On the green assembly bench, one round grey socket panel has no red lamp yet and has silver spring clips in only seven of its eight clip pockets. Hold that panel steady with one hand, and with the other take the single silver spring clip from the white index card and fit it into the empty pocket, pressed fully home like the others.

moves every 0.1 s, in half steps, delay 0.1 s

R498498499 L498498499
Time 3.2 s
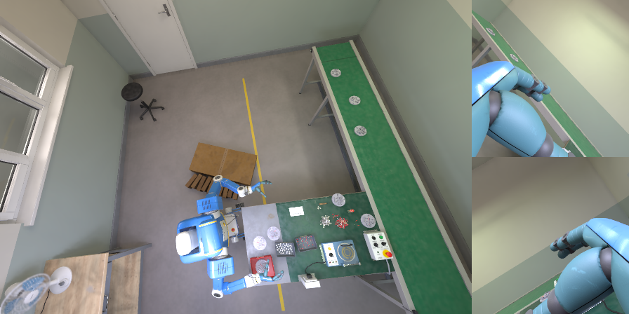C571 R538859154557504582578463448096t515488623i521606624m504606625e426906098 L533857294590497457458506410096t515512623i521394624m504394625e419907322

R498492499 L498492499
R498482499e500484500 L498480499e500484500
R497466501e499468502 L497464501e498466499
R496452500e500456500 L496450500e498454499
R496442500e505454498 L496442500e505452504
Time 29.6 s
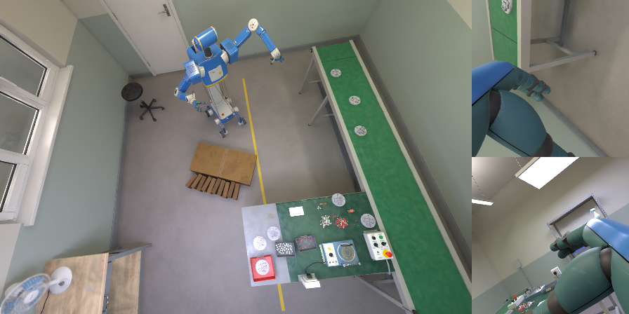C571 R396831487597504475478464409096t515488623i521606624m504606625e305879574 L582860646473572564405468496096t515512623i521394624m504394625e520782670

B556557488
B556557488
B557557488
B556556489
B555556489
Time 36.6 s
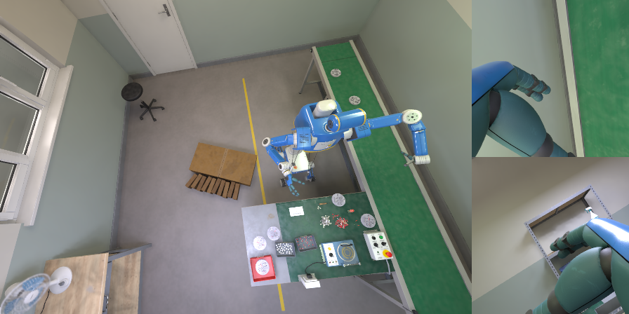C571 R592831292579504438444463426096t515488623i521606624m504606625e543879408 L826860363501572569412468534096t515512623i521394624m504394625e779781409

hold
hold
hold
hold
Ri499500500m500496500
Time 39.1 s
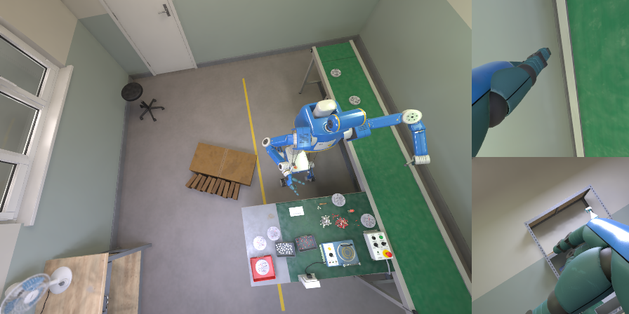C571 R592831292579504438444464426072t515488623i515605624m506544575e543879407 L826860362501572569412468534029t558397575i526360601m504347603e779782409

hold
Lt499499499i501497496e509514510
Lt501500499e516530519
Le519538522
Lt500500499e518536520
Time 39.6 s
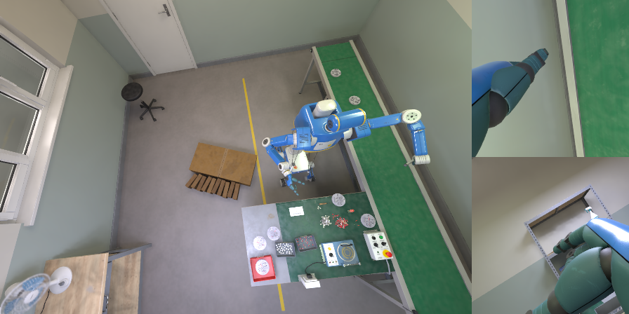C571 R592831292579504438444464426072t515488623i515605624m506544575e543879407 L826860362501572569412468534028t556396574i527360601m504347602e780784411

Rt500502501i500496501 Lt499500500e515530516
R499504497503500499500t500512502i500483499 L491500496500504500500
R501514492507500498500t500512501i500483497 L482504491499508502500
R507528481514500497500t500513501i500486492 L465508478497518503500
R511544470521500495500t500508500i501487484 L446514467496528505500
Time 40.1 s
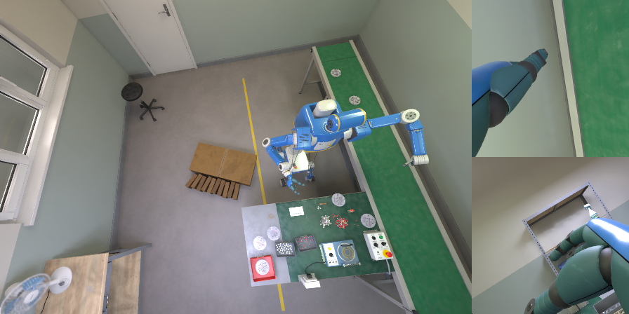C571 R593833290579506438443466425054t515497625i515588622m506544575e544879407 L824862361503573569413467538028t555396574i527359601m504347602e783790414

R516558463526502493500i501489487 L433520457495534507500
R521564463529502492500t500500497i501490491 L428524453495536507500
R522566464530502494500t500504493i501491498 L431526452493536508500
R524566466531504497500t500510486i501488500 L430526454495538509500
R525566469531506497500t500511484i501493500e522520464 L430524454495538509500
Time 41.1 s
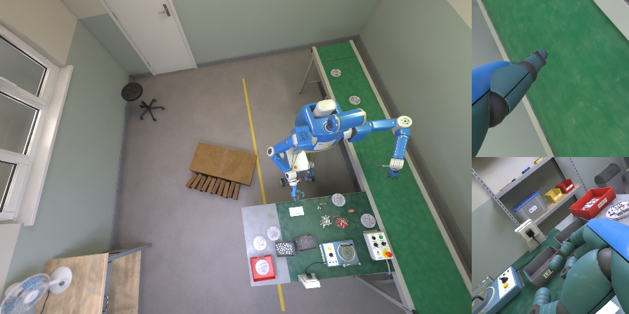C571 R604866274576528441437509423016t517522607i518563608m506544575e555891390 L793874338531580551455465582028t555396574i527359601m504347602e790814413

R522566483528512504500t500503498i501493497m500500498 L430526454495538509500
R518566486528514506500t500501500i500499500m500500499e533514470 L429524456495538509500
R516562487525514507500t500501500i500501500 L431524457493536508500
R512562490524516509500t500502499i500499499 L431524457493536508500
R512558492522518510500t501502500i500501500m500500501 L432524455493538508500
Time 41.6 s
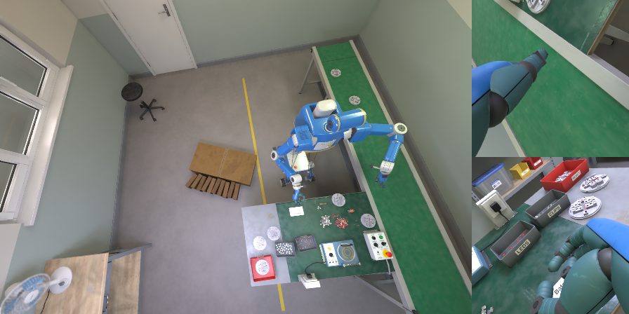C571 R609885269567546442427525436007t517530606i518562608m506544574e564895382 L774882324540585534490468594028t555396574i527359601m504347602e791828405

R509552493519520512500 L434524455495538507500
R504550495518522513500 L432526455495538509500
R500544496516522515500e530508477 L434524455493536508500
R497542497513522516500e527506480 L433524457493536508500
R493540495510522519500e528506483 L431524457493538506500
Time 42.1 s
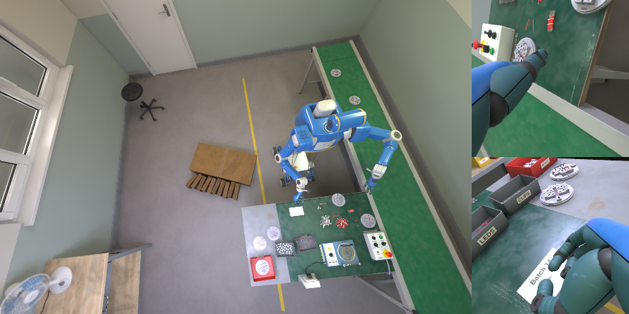C571 R610900267550563440414525455006t518532606i518562607m506544574e574898377 L757889312543589516523472593028t555396574i527359600m504347602e788840397

R489542494506524517500e528506487 L434526455495538507500
R488542493504524519500 L435528456495538509500
R486540491501524520500 L440532460495536509500
R485540490499524519500 L445538464493538508500
R485536488495522518500 L460548476493536508500
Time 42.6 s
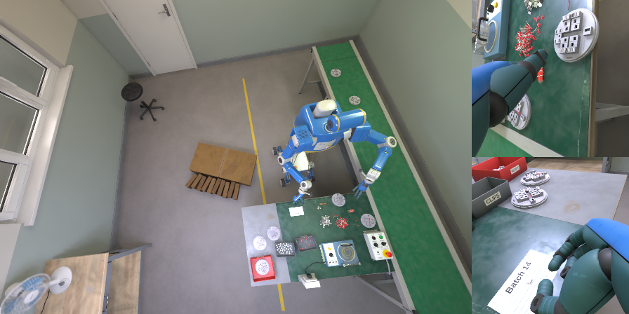C571 R606911264526572435404511475006t518532606i518562607m506544574e581900373 L741897300539592498554479582028t555396574i527359600m504347602e784850388

R487532489494518515500 L477556487495530507500
R490524492495514513500 L491554496496522505500
R493516495497510507500 L497538501497516503500
R494506498497506503500 L499520504
R496500499497502501500
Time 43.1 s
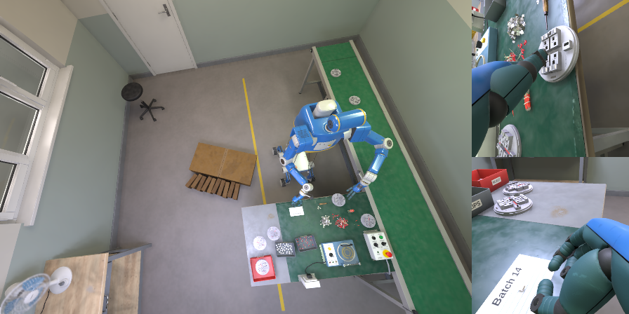C571 R603918262509571430401500488006t518532606i518562607m506544574e586900371 L736910297534593487571484569028t555396574i527359600m504347602e781856388

hold
hold
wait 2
R497496503
R497494503
hold
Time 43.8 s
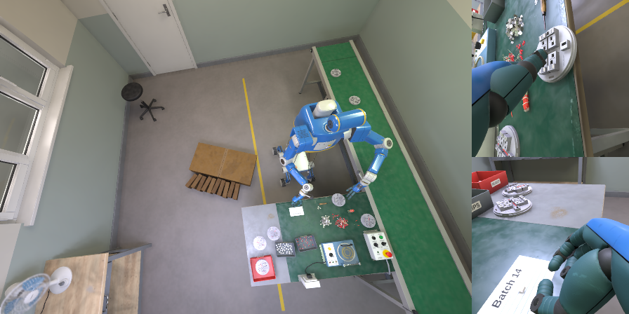C571 R603918262509571430401500488006t518532606i518562607m506544574e586900371 L736910297533593487571484569028t555396574i527359600m504347602e781856388

hold
R497498501
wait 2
R499500497 L496500499501500503500
R500506494 L495506496503502503500
R500514483 L490514492509502505500
R499520474e503494475 L488524487513500505500
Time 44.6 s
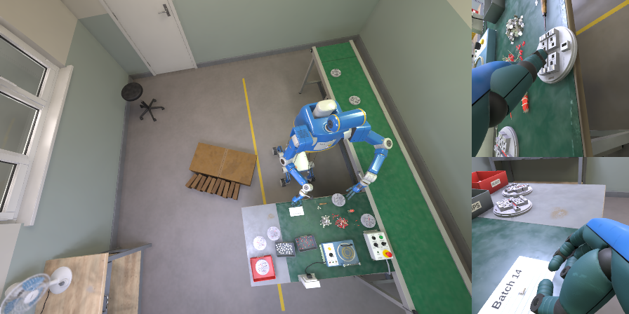C571 R603919261509571430401500488006t518532606i518562607m506544574e586900371 L736911297532594487572485568028t555396574i527359600m504347602e781856388

R499524468e505492470 L486530486513500505500
R501526468e509492471 L488530487511500506500
R501522475501502498500e511494476 L491528495
R501518481 L496524499502500501500
R501516487 L497520501
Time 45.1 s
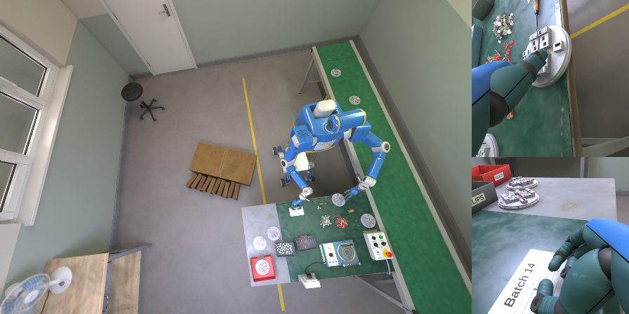C571 R603925253508571430401500488006t518532606i518562607m506544574e588899365 L733919294528596496573482566028t555396574i527359600m504347602e777860382

R500514489 L499514502500500500500
R500508494 L499512502
R500506496 L499512502m501500500
Li501498497
hold
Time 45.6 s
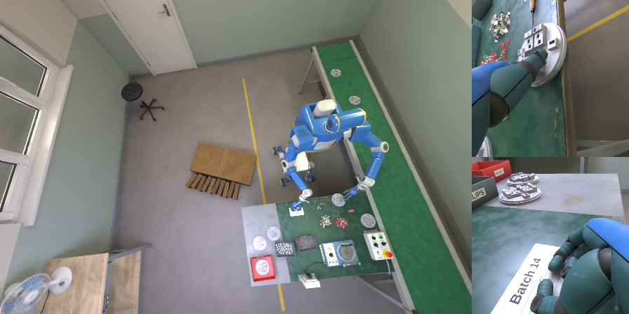C571 R604928251508571430401500489006t518532606i518562607m506544574e589898363 L733922294526596495573483566029t555396574i526358599m503346601e776862382

Li501498497m502501501
Li501498496
Li501498496
Li501498496m502501502
Li501498495
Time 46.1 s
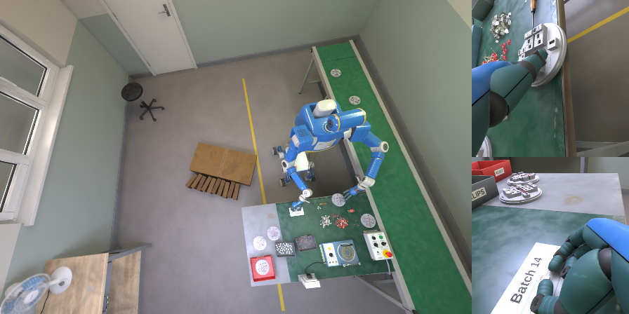C571 R604928251508571430401500489006t518532606i518562607m506544574e589898363 L733922294526596495573484566030t555396574i526357598m504346601e776862383

R499502497 Lm502502502
Li501497494m502504503
Li501499497m502503503
Li500502503m502503503
Li499502504
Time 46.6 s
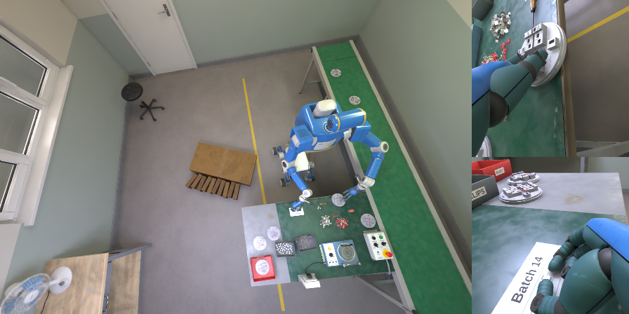C571 R604929250508571430401500489006t518532606i518562607m506544574e590898362 L733922293526596495573484567031t555396574i527354592m504346600e776862383

Li499503505m502503504
Li499501502
hold
Li500501502m502504504
Lm502504504
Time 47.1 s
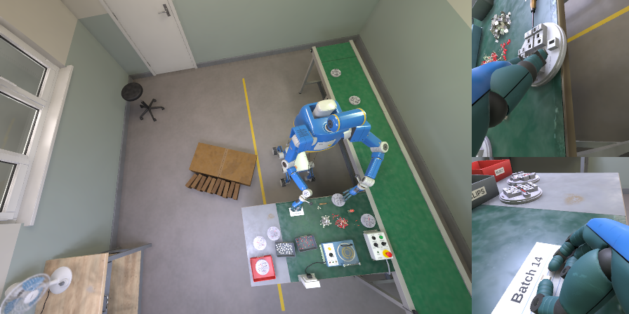C571 R604929250508571430401500489006t518532606i518562607m506544574e590898362 L733922293526596495573484567030t555396574i527356596m504346601e776862383

hold
Lm502504505
Ri500501501 Li500500501
hold
R498500499i499501501 Li500502502
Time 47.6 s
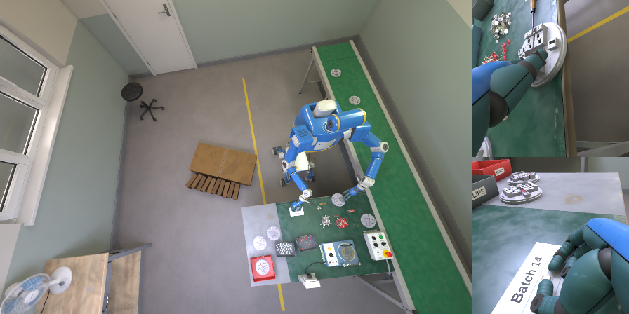C571 R604929250508571430401500489006t518532606i518562608m506544574e590898362 L733922293526596495573484567030t555396574i527356597m504346601e776862383

Li500501501m502505505
Ri499501500 Li499504504
R498502499 Li500500499
Li500499498m503504504
Li500498497m503504504
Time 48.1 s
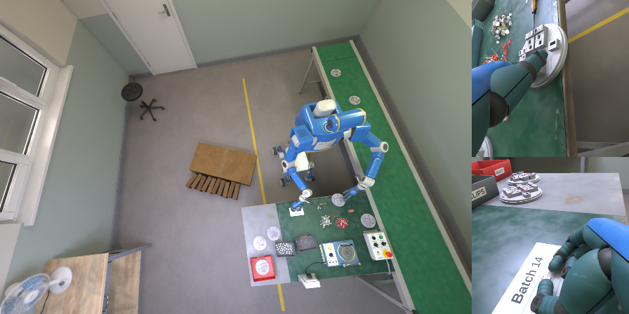C571 R604929250508571430401500489006t518532606i518562607m506544574e590898362 L733922293526596494573484567028t555396574i526359600m504348603e776862382

Li500498496
Li500499496
hold
R500500500i499502501 Li500502499m502504505
R500498500 Li500501498m502505506
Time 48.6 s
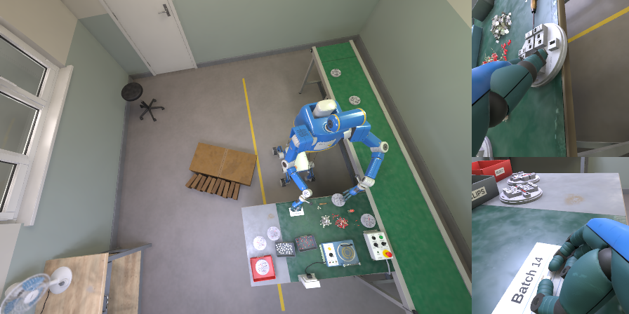C571 R604929250508571430401500489006t518532606i518562607m506544574e590898362 L733922293526596495573484567029t555396574i526357596m504347602e776862382

Li500501502m502505506
Ri499501501
Li500500502
Li500500502
Li500500501
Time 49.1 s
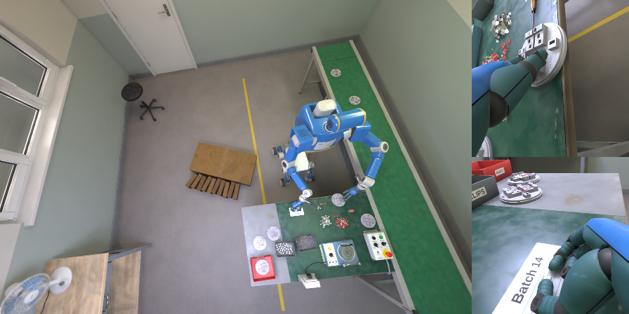C571 R604929250508571430401500489006t518532606i518563608m506544574e590898362 L733922293526596494573484567029t555396574i526358597m504346602e776862383

hold
Rt500505500i501495500 Li500499499
hold
Ri501494499 Li501499499
R500500500i501494499
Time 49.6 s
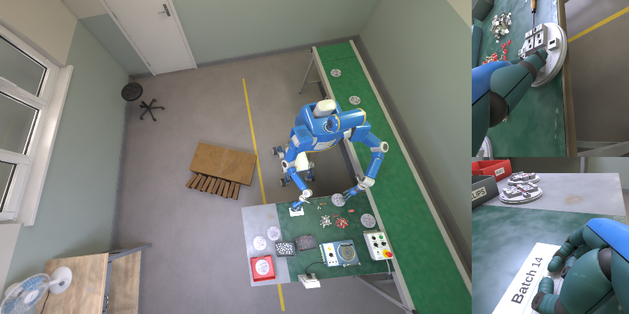C571 R604929250508571430401500489002t518535606i518560608m506544574e590898362 L733922293526596494573484567030t555396574i526356597m504346602e776862383

Ri500495500
Rt499497500i500495500
Ri500499500
Rt500501498i500498498m500500499
Rt501506498i501496497m500500497 Li500500501
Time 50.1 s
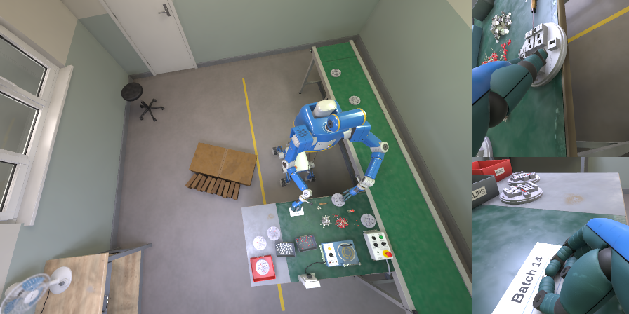C571 R604929250508571430401501489000t518535606i519554608m506544574e590898362 L733922293526596494573484567030t555396574i527356596m504346602e776862383

Lm502506506
Rt500503499i500497499m500500497
Rm500500497 Li499501501
Rm500500497 Li499502502
Rm500500497 Li499502501
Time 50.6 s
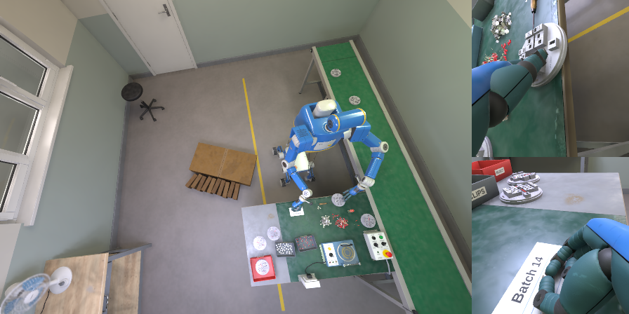C571 R604929250508571430401501489000t518536606i519554608m506544570e590898362 L733922293526596494573484567030t555396574i527356597m504347602e776862383

Li500501500
Rm500500497 Li500500499
hold
Rm499497499 Li500499500
Rm499497499 Li500500501m502505506
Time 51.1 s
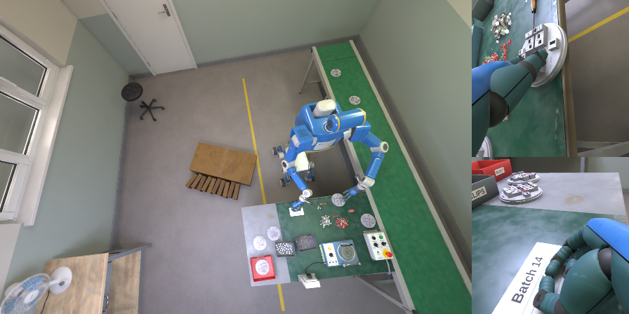C571 R604929250508571430401501489000t518535606i519553608m506544566e590898362 L733922293526596494573484567029t555396574i526357596m504347602e776862383

Li500500501
Rm500498500
hold
Rm500498501
Li500501501
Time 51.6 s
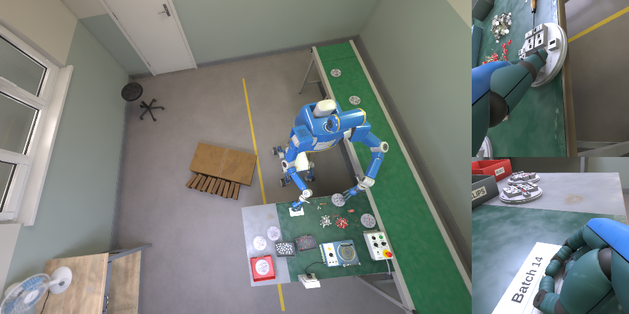C571 R604929250508571430401501489000t518536606i519553608m506540566e590898362 L733922293526596494573484567030t555396574i526356597m504346602e776862383

hold
Lm502505505
Li501500499
hold
hold
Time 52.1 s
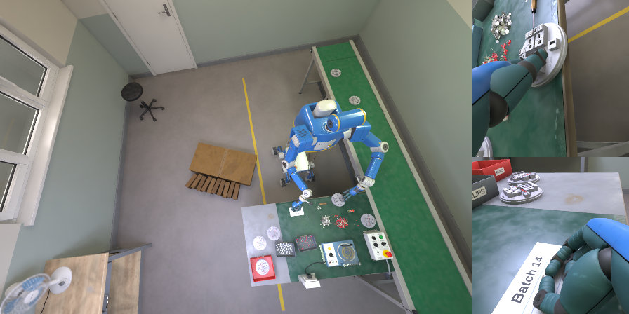C571 R604929250508571430401501489000t518536606i519553608m506539566e590898362 L733922293526596494573484567030t555396574i526356597m504347602e776862383

Lm502505506
Li500500501
hold
Lm502505506
Li499500500m502505505
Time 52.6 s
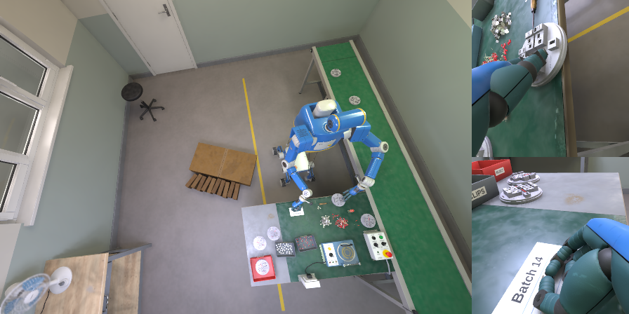C571 R604929250508571430401501489000t518536606i519553608m506539566e590898362 L733922293526596494573484567030t555396574i527356596m504346602e776862383

Li500499499m502504504
hold
Li500501501m502506506
hold
Li500502502
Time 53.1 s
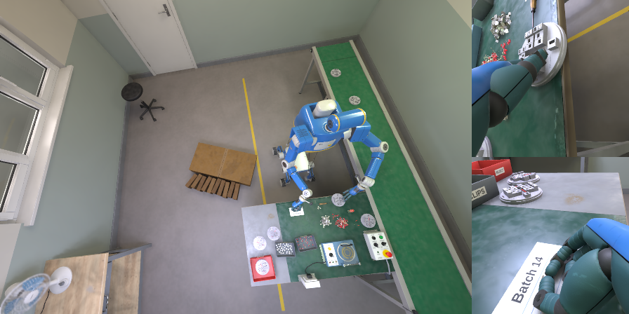C571 R604929250508571430401501489000t518536606i519553608m506539566e590898362 L733922293526596495573484567031t555396574i527355596m504346601e776862383

Li500501501
Li500501500m502506506
hold
hold
Li499501501m502506507
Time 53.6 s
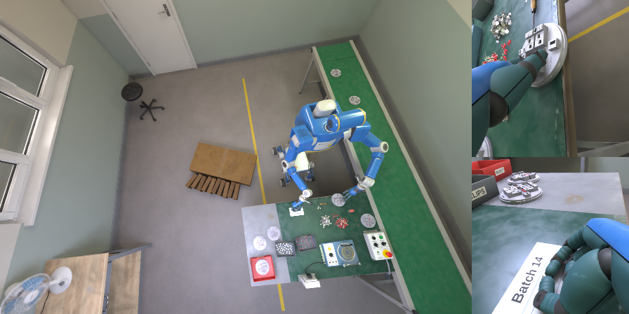C571 R604929250508571430401501489000t518535606i519553608m506539566e590898362 L733922293526596494573484567029t555396574i527357596m504347602e776862382

hold
hold
Li500501502
Lm502506506
hold
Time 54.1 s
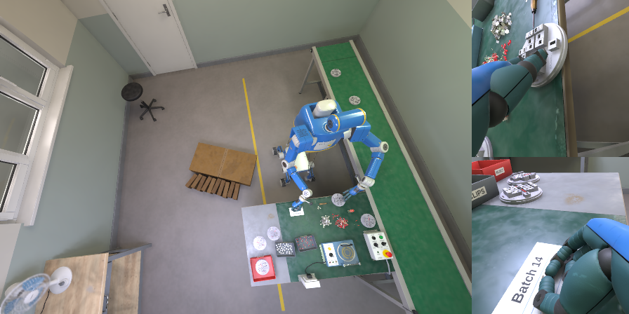C571 R604929250508571430401501489000t518535606i519553608m506539566e590898362 L733922293526596494573484567029t555396574i526357597m504347602e776862383

Li500499500
hold
Lm502505506
Li500499499m502505506
R500498500499498502500 Li501500500
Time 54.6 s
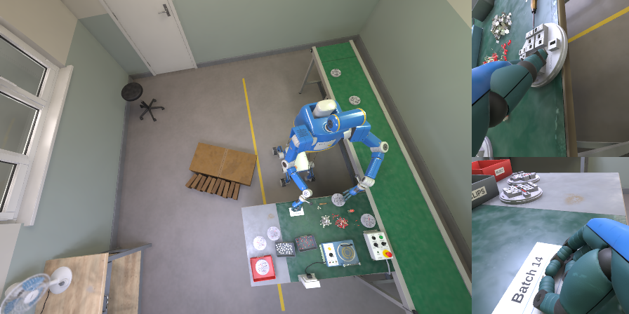C571 R604929250508571430401501489000t518535606i519553608m506539566e590898362 L733922293526596494573484567030t555396574i527356597m504347602e776862383

R504490501499496504500 Li500499499m502505505
R511476504500494506500 Lm502506506
R522454509498488512500 Li500499499m502505505
R532436510495480518500 Lm502505506
R540430513494474521500e477496500
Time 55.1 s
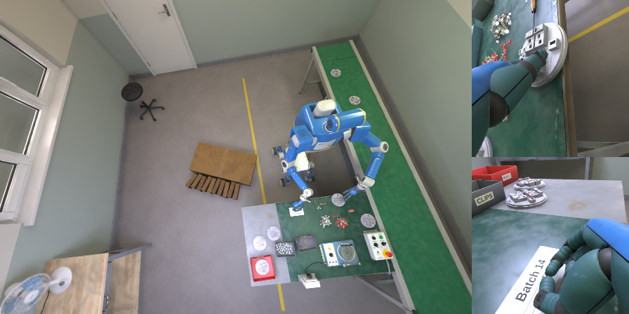C571 R605926251508571430401497485000t518536606i519554608m506539566e589898363 L733922293526596494573484567030t555396574i527355596m504347602e776862383

R542432514493472523500 Lm502506506
R543446516493472525500
R545462517492472527500
R545476517492470527500
R542484518494470526500
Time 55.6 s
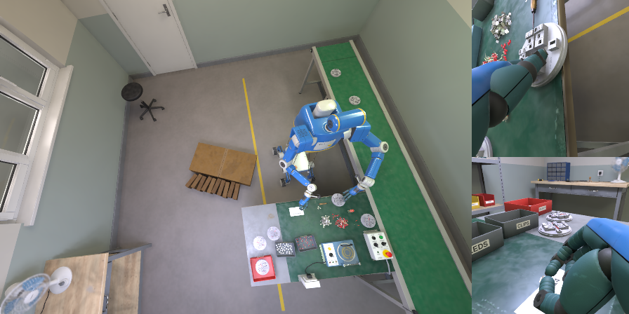C571 R617910255510569428411474462000t518536606i519554608m506539566e584898364 L733922293526596494573484567031t555396574i527355595m504347602e776862383

R540492518494470526500e472494500
R542496518493470525500e473492498
R542498518493472525500e474492496
R542498518493472525500
R541500516493470525500
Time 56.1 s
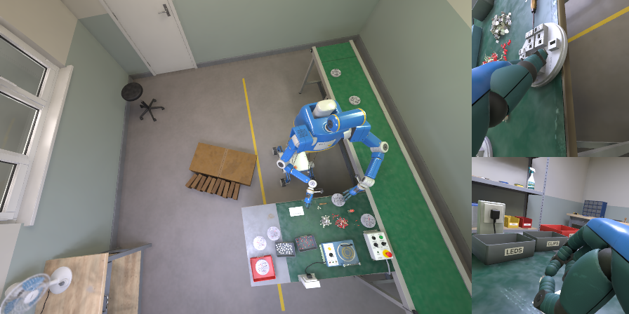C571 R628908259513568427432453444000t518536606i519554608m506539566e577896364 L733922293526596495573484567030t555396574i527355595m504347602e776862383

R541500516494470526500
R540498518494472526500
R542498518493470525500
R542498518493470525500 Lm502506507
R540498518493470523500e480484480
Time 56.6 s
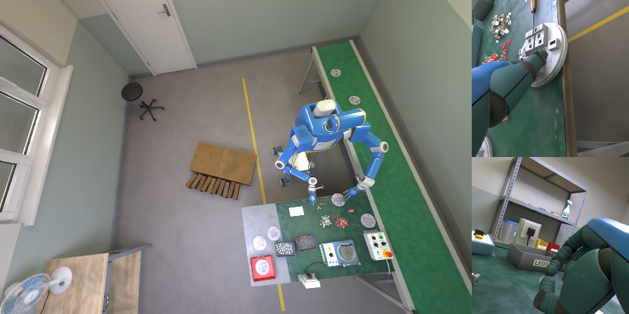C571 R639908263516567427461437433000t518536606i519553608m506539566e572894363 L733922293526596494573484567031t555396574i527355595m504347602e776862383

R541498516495472524500e481482478
R541500516494472526500e485482477
R543498516493470525500
R542498518493470525500
R540498518494470526500
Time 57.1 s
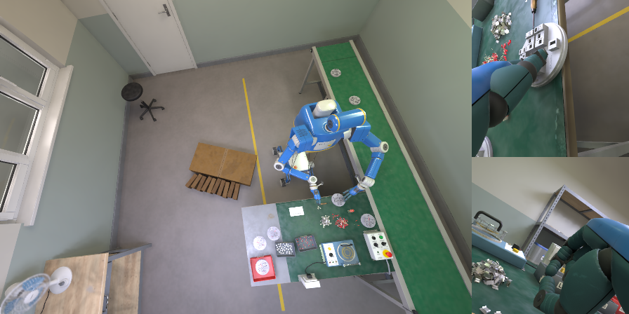C571 R651908267520567428494428431000t518536606i519553608m506539566e568890358 L733922293526596494573484567031t555396574i527355595m504347602e776862383

R540498518494472526500
R540498518494472526500 Lm502506506
R544498519493470525500e493476463
R543498516493470525500
R541498516494470526500
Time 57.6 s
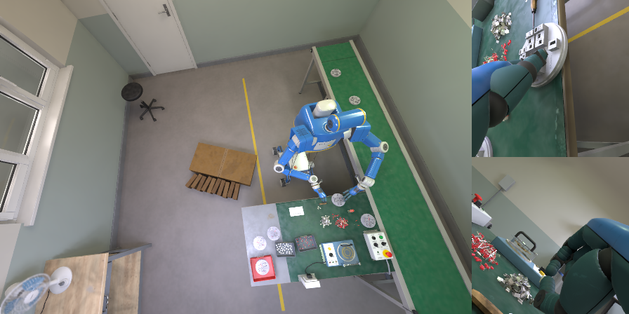C571 R661908272522568430527427438000t518536606i519553608m506539566e566885351 L733922293526596494573484567030t555396574i527355595m504347602e776862383

R540498518494470526500
R542498518494470526500
R542498518494470526500
R543498516494472526500
R543498516494470526500
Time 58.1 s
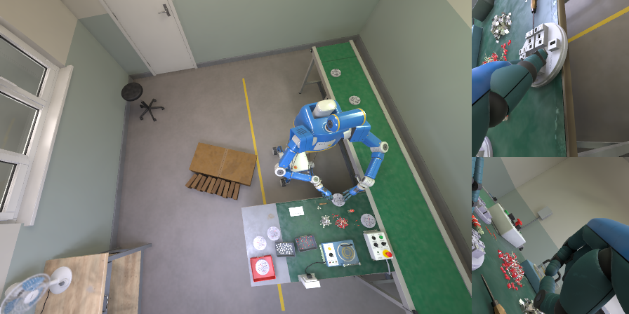C571 R671908276524569432555433451000t518536606i519553608m506539566e566878341 L733922293526596494573484567030t555396574i527355595m504347602e776862383

R544500515494470526500e518456447
R543504512493470525500e523454447
R543508510493472525500
R544514508495472524500
R540520502496474522500
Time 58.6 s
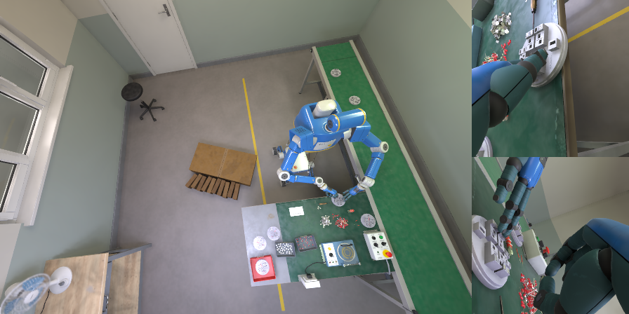C571 R684909279525571434581447475000t518536606i519553608m506539566e571868328 L733922293526596494573484567030t555396574i527355595m504347602e776862383

R536528496497478520500
R531532491495482518500
R527528491497484514500
R520524493498488510500
R513516494500492506500
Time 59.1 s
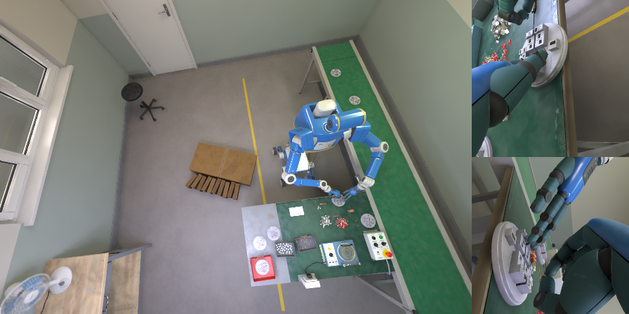C571 R693916278525573436592462493000t518536606i519553608m506539566e580862320 L733922293526596494573484567030t555396574i527355595m504347602e776862383

R508508497499496504500
R504502500499498502500
R500500500
hold
hold
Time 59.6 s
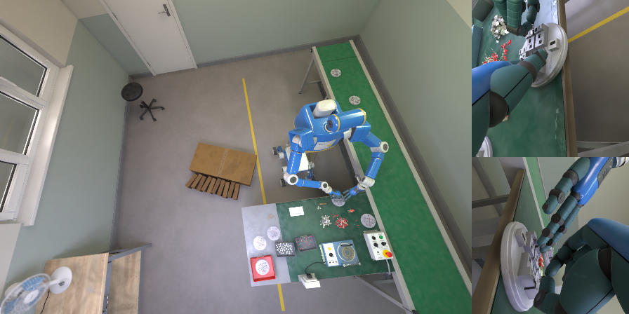C571 R695919278525573437594465496000t518536606i519553608m506539566e583861319 L733922293526596494573484567030t555396574i527355595m504347602e776862383

hold
hold
R499500502499504497500
R501502503498506495500
R500504504500506496500
R500504500
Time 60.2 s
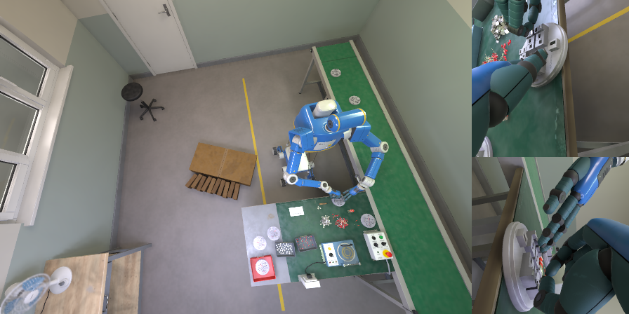C571 R695920278525572435593463494000t518536606i519553608m506539566e583864320 L733922293526596494573484567030t555396574i527355595m504347602e776862383

R500504500
R500504500
hold
R497500501
hold
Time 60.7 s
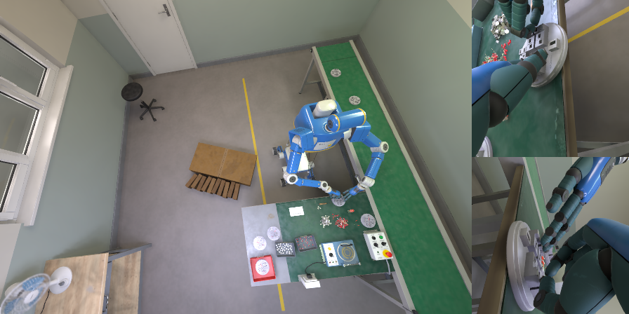C571 R695921278524572435593463493000t518536606i519553608m506539566e584865321 L733922293526596494573484567030t555396574i527355595m504347602e776862383

hold
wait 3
R500496500
hold
Lm501505507
hold
